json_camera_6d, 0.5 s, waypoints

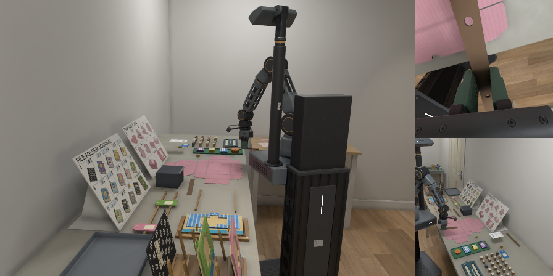R 218 50 1912, -1 98 22, 20 -21 96, 21. Base. Camera 581, 1 -97 -22
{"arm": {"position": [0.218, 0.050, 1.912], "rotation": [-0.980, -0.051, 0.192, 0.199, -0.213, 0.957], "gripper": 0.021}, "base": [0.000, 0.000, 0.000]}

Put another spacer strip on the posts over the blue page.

{"arm": {"position": [0.217, 0.050, 1.910], "rotation": [-0.981, -0.050, 0.188, 0.194, -0.215, 0.957], "gripper": 0.011}, "base": [-0.130, -0.017, 0.259]}
